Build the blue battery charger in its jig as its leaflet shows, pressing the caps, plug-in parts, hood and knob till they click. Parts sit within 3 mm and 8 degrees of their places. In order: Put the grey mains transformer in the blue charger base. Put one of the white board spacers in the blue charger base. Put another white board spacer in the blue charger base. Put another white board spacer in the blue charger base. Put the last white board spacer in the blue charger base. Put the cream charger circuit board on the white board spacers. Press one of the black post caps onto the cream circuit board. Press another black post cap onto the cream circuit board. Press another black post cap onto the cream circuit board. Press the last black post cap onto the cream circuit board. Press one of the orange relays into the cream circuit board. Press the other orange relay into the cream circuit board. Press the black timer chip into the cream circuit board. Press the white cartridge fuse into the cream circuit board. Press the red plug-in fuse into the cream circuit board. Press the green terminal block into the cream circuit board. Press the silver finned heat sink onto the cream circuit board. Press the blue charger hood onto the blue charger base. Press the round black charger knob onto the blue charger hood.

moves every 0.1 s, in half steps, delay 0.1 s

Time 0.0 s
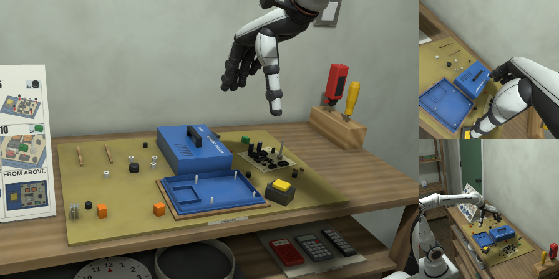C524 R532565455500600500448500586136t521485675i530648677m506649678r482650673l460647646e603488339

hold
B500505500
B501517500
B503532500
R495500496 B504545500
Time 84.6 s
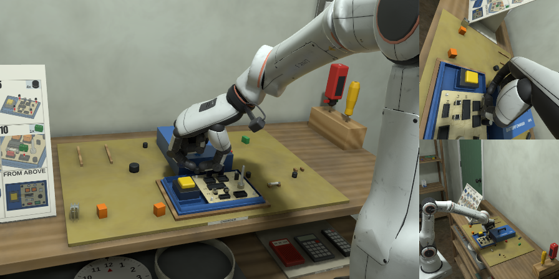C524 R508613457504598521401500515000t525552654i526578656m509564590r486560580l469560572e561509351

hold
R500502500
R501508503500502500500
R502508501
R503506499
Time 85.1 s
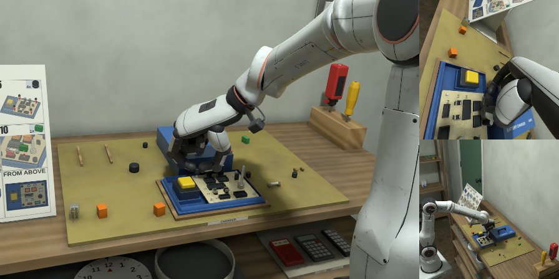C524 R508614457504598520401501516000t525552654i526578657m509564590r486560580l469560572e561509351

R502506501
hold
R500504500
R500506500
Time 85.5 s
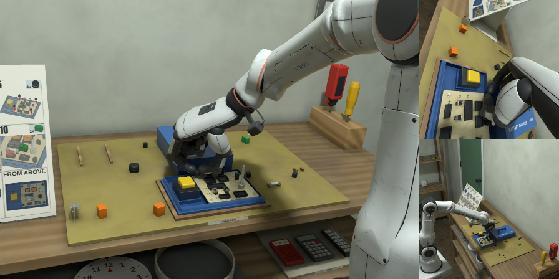C524 R508615457504598521401501516000t525552654i526578656m509564590r486560580l469560572e561509351

hold
hold
R502502501
R502498501
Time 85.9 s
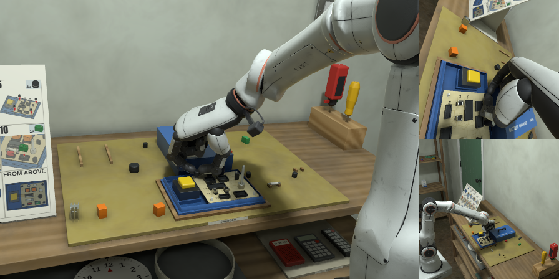C524 R508615457504598521401500516000t525552654i526578656m509564590r486560580l469560572e561509351

R502496501
R502494501
hold
hold
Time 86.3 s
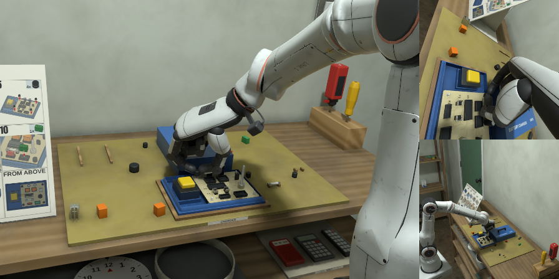C524 R508614457504598521401501516000t525552654i526578656m509564590r486560580l469560572e561509351

hold
R501498503
hold
R501500503
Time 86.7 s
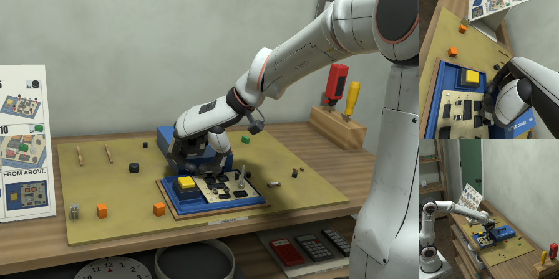C524 R508614457504598521401501516000t526552654i526578656m509564590r486560580l469560572e561509351

R501502503t498507498m500500499r500501499
R502504501
R502508501
hold
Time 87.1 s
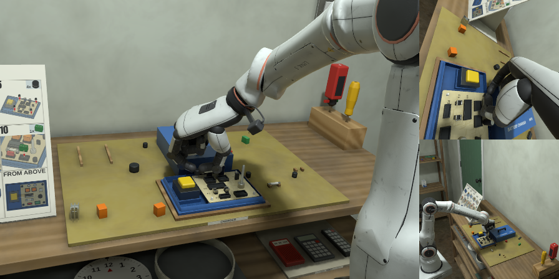C524 R508614457504598521401501517000t525552654i526579657m509564589r486561579l469560572e561509351

R501508503
R501506503
hold
hold
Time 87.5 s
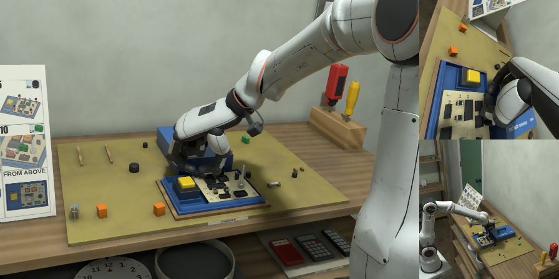C524 R508615457504598521401501517000t525552654i526579657m509564589r486561579l469560572e561509352

hold
R502500501500500500500t499505498i501494497
R500498500t500502499i501498499
R500496500t500499500i500501500
R500492500t500499500
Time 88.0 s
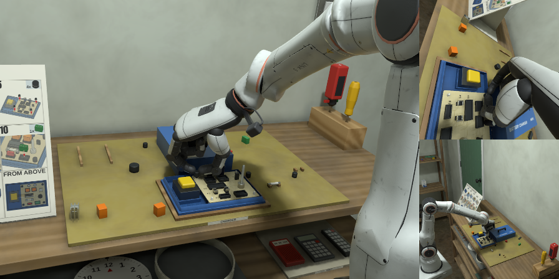C524 R508615457504598521401501517000t526551654i526580657m509564589r486561579l469560572e561509351

R502486501t500498500i500502500
R502482501t499497500i499502500
Rt499496500i499503500
Rt499499500i499504500m500498507r500498506l501498505
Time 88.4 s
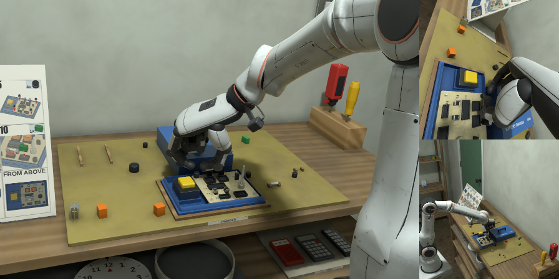C524 R508612457504598521401501517003t525548654i525582657m509564589r486561579l469560572e561509351

R501500498m500499508r500498505l500498504
Ri500502500m500500508
Rt500504500i501497500m499500511r500498510l501498509
R501498496t500505500i501495500
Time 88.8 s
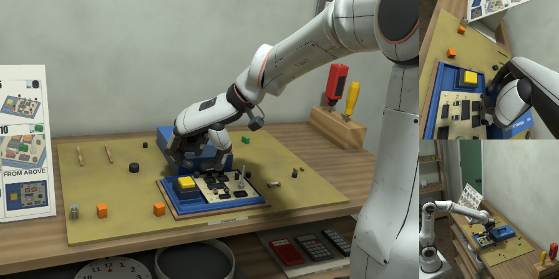C524 R508612457504598521401501516003t525549654i526584657m509562600r486558587l469557579e561509351

R500496496499500502500t500505500i501495500
R501498496t500503500i500495500
R501502498t500503500i500495500
R500504500t500503500i500494499
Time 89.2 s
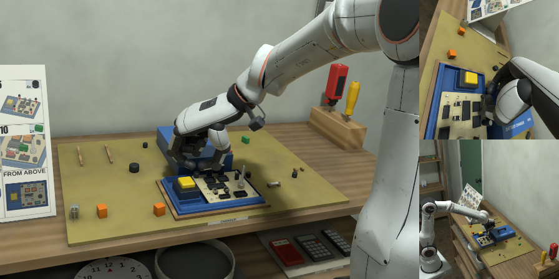C524 R508613457503598520401500516000t525555655i526577657m509562605r486557594l470556585e561509350

R500506500t500504500
R503508499t500504500
R501508498t500500499
R501508498t500501499i501497499m500500497r500500497l500500497
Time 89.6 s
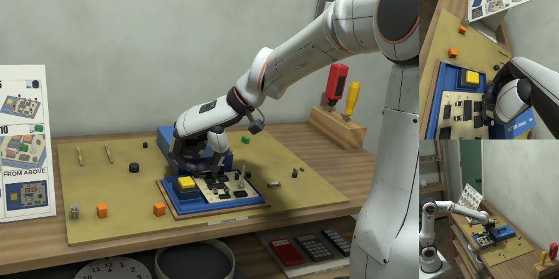C524 R508614457503598520401500517000t524557654i526575656m509562605r486557594l470556585e561509351

R503510499m500500495r500500496l501500496
R503512499r500500496
R504514500i500498500m500500496r500501496l501501497
Rt500503499i500497500l500501498
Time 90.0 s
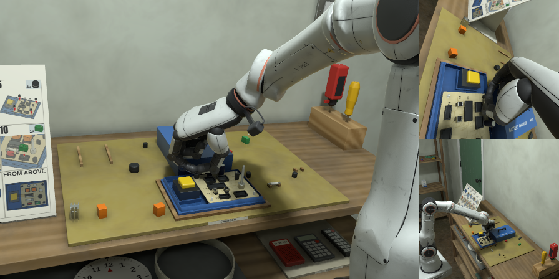C524 R508614457503598520401500517000t524557654i527574655m509562600r486557589l470556580e561509351

Rt501506498i501495499m500500496r499501497l500501497
Rt501507497i501493498m500500496r499501496l500501497
Rm500500496r500501496l500501497
Rm500500496r500501496l500501497
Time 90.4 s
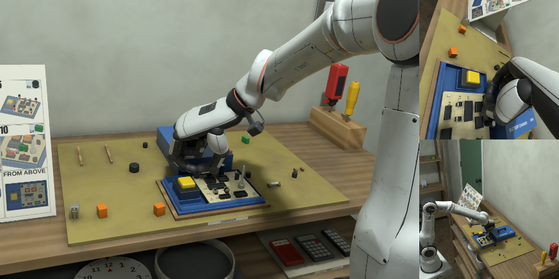C524 R508615457503598520401500517000t525557654i527573655m509562595r486558584l469558576e561509351

R504514500m500500496r500501496l500501497
R504516500m500501497l500501497
R504518500m500501497r499502498
R504520500m500502498r499502498
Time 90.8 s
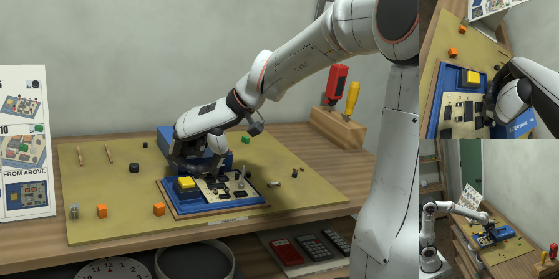C524 R508615457503598520401499517000t525557653i527573654m509563590r486560580l469559573e561509352

hold
R504520500
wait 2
R504522500
R504524500
R504528500
hold
R507528498
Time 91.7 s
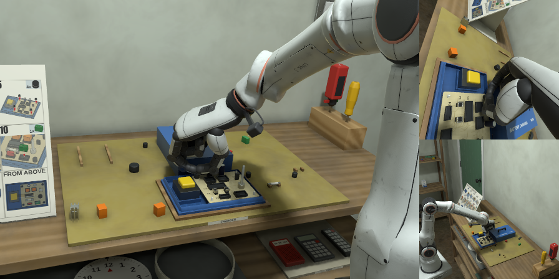C524 R508615457503598520401499517000t525557653i527573654m509564589r485561580l469559572e561509352

hold
hold
R504532500
R504534500
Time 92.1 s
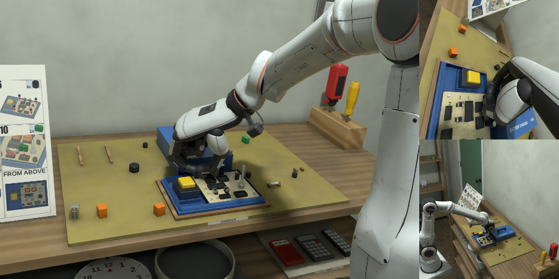C524 R508615457503598520401499517000t525557652i527573654m509564589r485561580l469559572e561509352

R507536498
R507536498
hold
hold
R503524499
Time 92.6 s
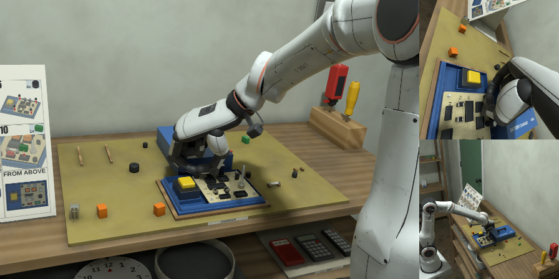C524 R508615457503598521401499517000t524557652i528573653m509564589r485561580l469559572e561509352

R501512498500500500500
R500500500
R503492499503502499500
R504488500510508497500
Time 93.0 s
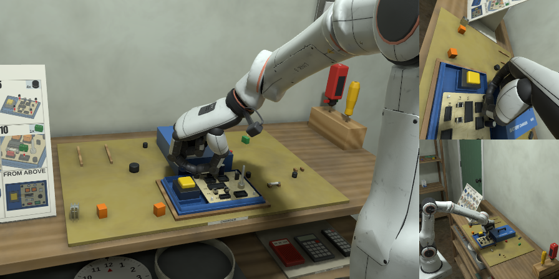C524 R508614457504598521402500518000t524557654i527573656m509564589r485561580l469559572e561509350

R506486500519516496500
R505492498522520493500i501494497
R505498498519518495500
hold
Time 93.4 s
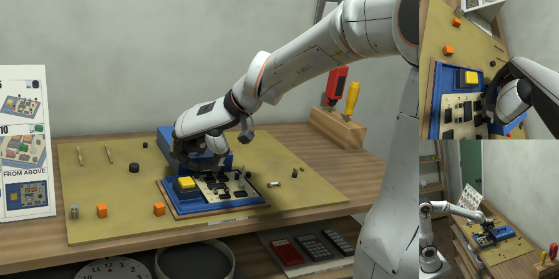C524 R509613457511594533405500531000t524557654i527573656m509564589r485561580l469559572e563508341

hold
hold
R500498500t501506498i501496498m500500498r500501498l500501499
Rt501503498i500499498m500500501r500501500l500500501
R500496500t500496499i499507500m500499507r501498506l500499502
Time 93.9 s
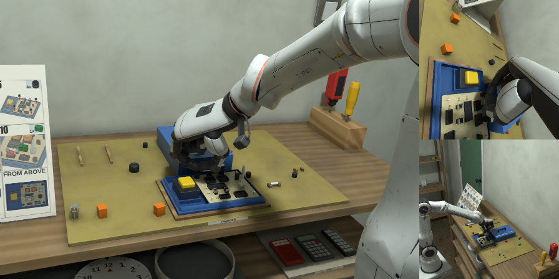C524 R509612458511594533405500531000t524557654i528573656m509564588r485561579l468560572e563508340

Rt500490501i498513501m500498511r501496512l501497510
R501494498t500489501i498513501m500499508r500498508l501497510
R503490499l501498507
R502478501m500500503r499500503l501499504
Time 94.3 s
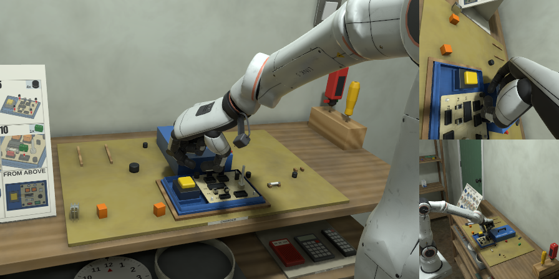C524 R509611457511594533405500531008t524546655i525587657m509563599r486558589l469556583e563508340

R499466504500502500500m500500503r500499504l501500502
R483464521500508500500t500501500m500500503r500500503l501500501
R465470540498514499500t500501500m500500503r500500502
R450484562497522501500m500500503
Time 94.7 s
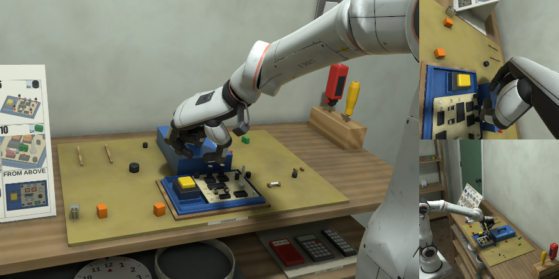C524 R507605461512594533406500535008t524546655i525588657m509562602r486558593l470556585e562508342

R440494573499526502500m500500503
R435498580499530502500
R432498581499532502500
R432498581501532503500
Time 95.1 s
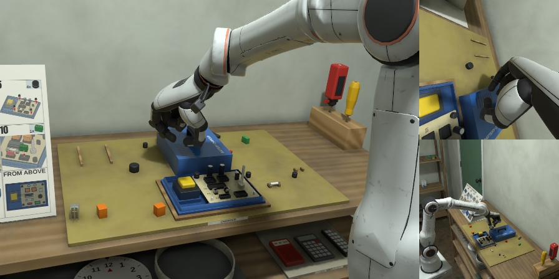C524 R494604477518595526416501554008t524546655i525588657m509562605r486557594l470556585e553511359

R435498580501530503500
R436498578503530503500
R436504578503530503500
R452526559503524503500
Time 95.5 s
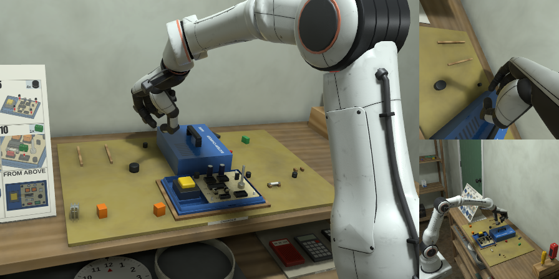C524 R478604496523596519433502574008t524546655i525588657m509562605r486557594l470556585e541520375

R470546540504518501500
R489550517504510501500
R499540504504506501500
R503520499
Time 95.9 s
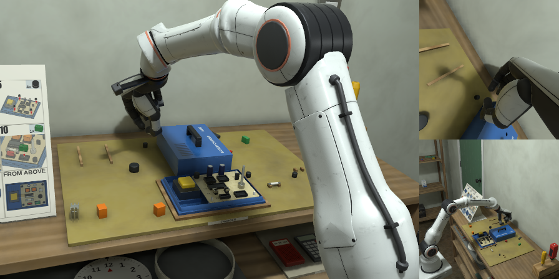C524 R474614501524596517441501581008t524546655i525588657m509562605r486557594l470556585e536525382

hold
hold
hold
hold
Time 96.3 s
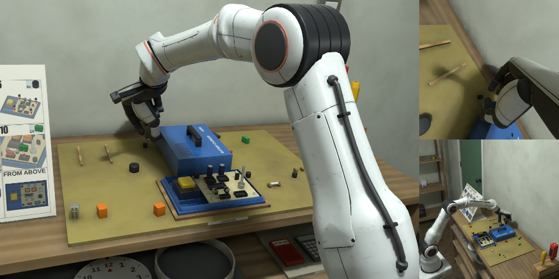C524 R474615501524596518441500581008t524546655i525588657m509562605r486557594l470556585e536525381

hold
hold
R504498500
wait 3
R501502498
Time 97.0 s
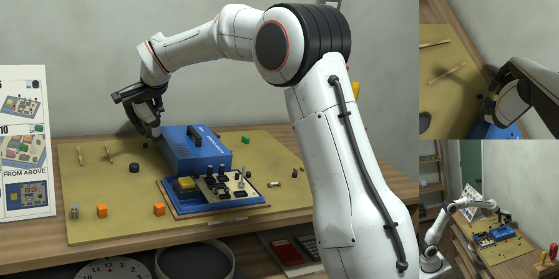C524 R474615501524596518441500581008t524546655i525588657m509562605r486557594l470556585e536525381

R501506498
R501510496
R501510496
R501508496502502501500
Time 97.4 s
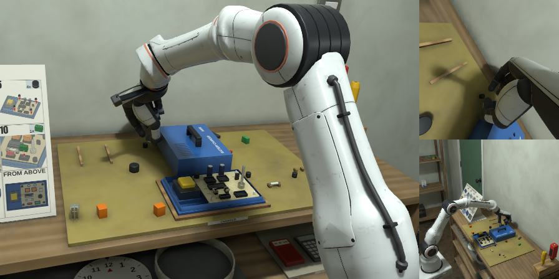C524 R474617501524596517441500581008t524546655i525588657m509562605r486557594l470556585e536525382

R501508498
R501508498
R501510498
R502510501
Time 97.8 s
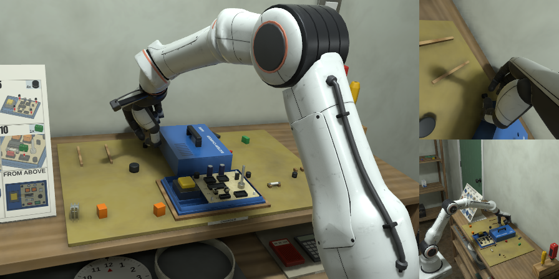C524 R474620501524595518442499581008t524546655i525588657m509562605r486557594l470556585e535525382

R502508501
R503504499
hold
hold
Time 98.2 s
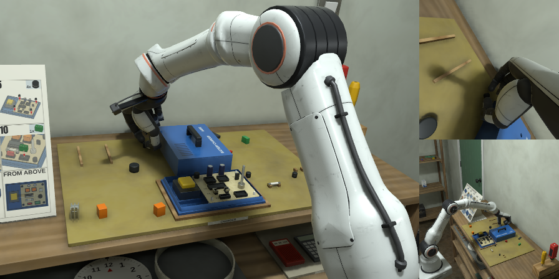C524 R474621501524595518442499581008t524546655i525588657m509562605r486557594l470556585e535526382

hold
Rt500504500i500496500
hold
Rt500504500i500496500
Rt500503500i501496500
Ri501496500
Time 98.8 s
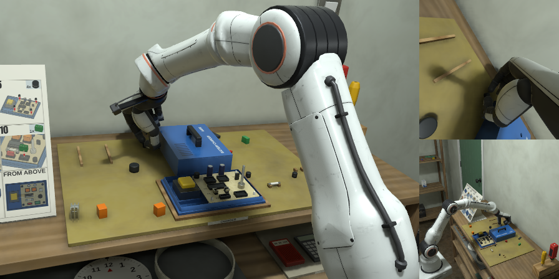C524 R474621501524595518442499581002t524550655i525585657m509562605r486557594l470556585e535526382

Rt500503500i501496500
Rt500503500i500496500
Rt500500499i500499499
Rt501503498i501496497m500500497r500500497l500500497
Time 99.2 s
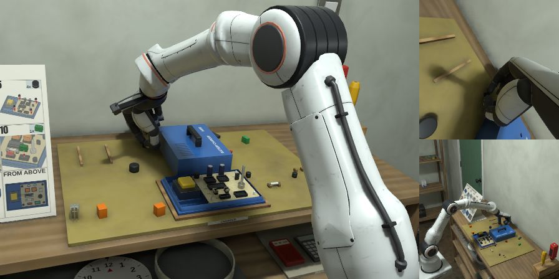C524 R474621501524595518442499581000t524552655i526581657m509562605r486557594l470556585e535526382

Rt501506497i501494496m500499495r500500496l501500496
Rt501506497i501494497r500500496l501501496
Rt501507497i501494497m500500495r500500496l501501496
Rm500500495r500500496
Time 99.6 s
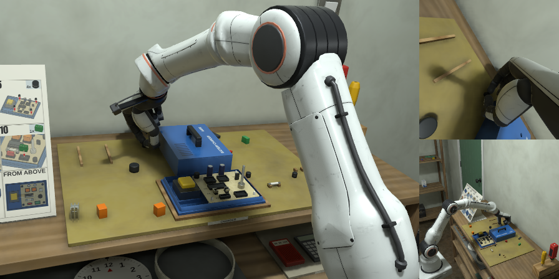C524 R474621501524595518442499581000t525553654i526580656m509561600r486557589l470556580e535526382

Rm500500496r500501496l500501497
Rm500500496r500501496l500501497
R501496498i501493497m500500496r500501496l500501497
R503490499m500500496r500501496l500501497
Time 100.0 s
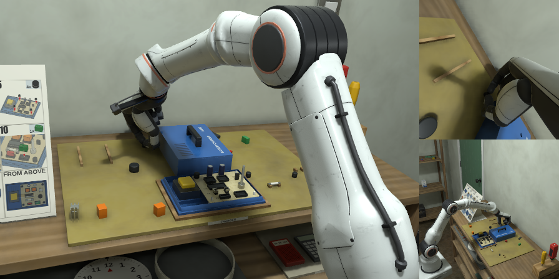C524 R474621501524595518442499581000t525553654i526580656m509562594r486558583l469558575e535525382

R503478499500502500500m500501496l500501497
R503466499500508500500r499502498l500501498
R500448500500514500500
R500430500500520500500i501494497m500502499r499502499
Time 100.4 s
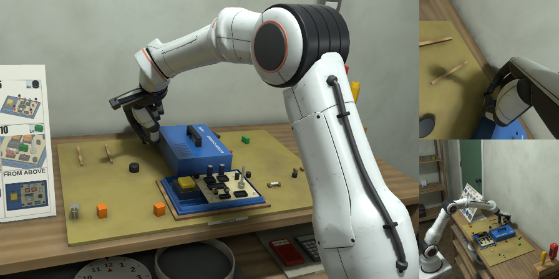C524 R475614501524596516447499585000t525553654i526580656m509563590r486560580l469559573e535525381

R518424487501528498500
R543428472501536498500
R565446459501542498500
R581470452499544497500
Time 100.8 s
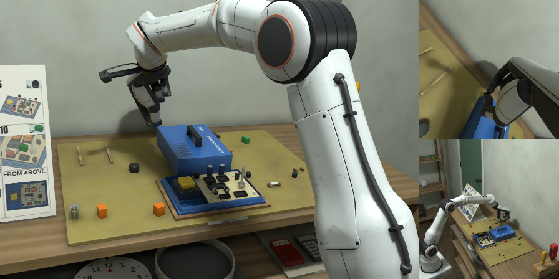C524 R481600497527596512466498594000t525553654i526580656m509564589r485561580l469559573e538520374

R589490446497546497500
R592496445497548497500
R592500445497548497500
R592500445497546497500
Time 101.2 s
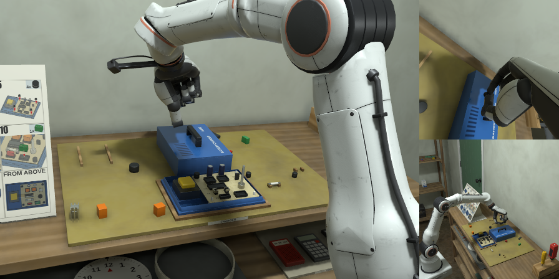C524 R502598483528596500505499600000t525553654i526580656m509564589r485561580l469559573e544515366

R590500444498546495500
R592500443498548495500
R592506445497546497500
R589516446495542496500
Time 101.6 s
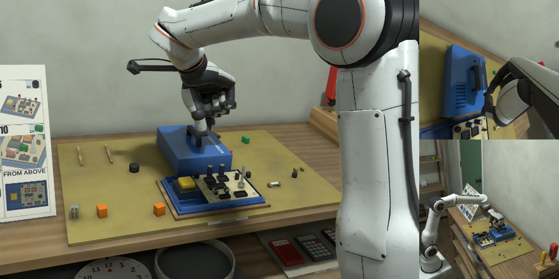C524 R519598473527596492534499594000t525553654i526580656m509564589r485561580l469559573e550512359

R575536454495538496500
R553554469497532497500
R533560481497524497500
R514550492497516497500
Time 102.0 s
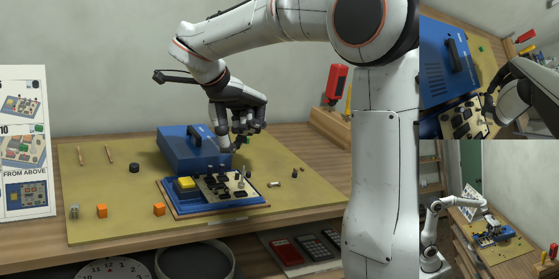C524 R533608464523596483559500581000t525553654i526580656m509564589r485561580l469559573e551512360

R503532497499510497500
hold
hold
hold
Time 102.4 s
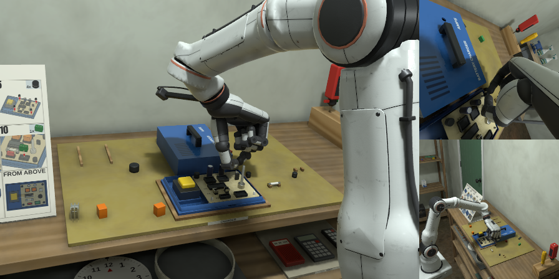C524 R533613463523595482563500578000t525553654i526580656m509564589r485561580l469559573e549513362

R503504497500502500500
R504508495502502501500
R502508494502502501500
R501504496
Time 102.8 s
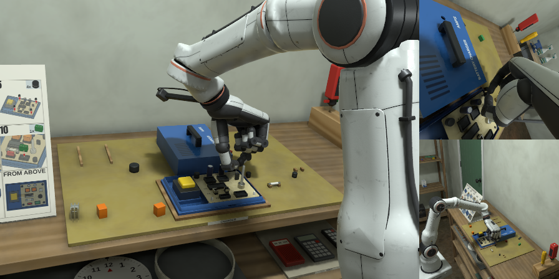C524 R533614463523596482563499577000t525553654i526580656m509564589r485561580l469559573e549513362

R501504498
R503504499
R503504499
R503504499
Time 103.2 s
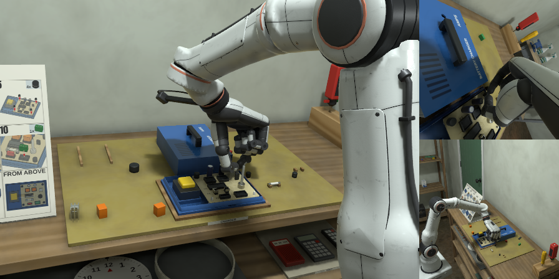C524 R534615463523596482564499577000t525553654i526580656m509564589r485561580l469559573e549513363

hold
hold
R500498500
hold
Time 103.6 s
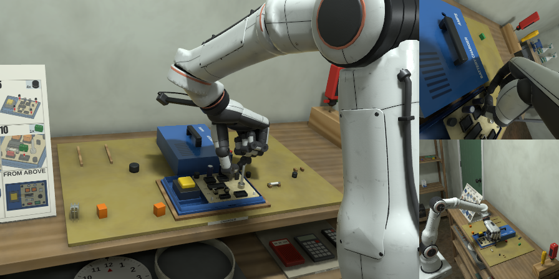C524 R533615463523596482564499577000t525553654i526580656m509564589r485561580l469559573e549513363

hold
hold
R501502498t501510496i501491496
R501506498t502511495i502490495
R501508498i502489495
